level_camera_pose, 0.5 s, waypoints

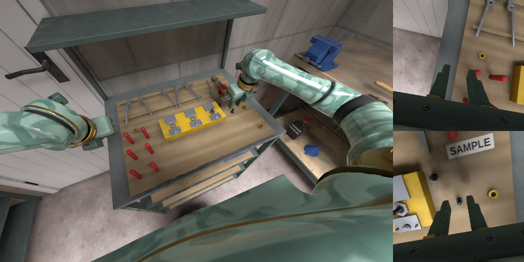R 169 423 426, -7 98 17, 91 0 41, 28. L -295 362 227, -20 87 46, 91 0 41, 30. Base. Camera 483, 0 83 56, 100 0 0
R542606356493598517591500541028 L426591307480587546591500541030 B500500500

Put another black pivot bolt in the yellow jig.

R542612356492598517591501540028
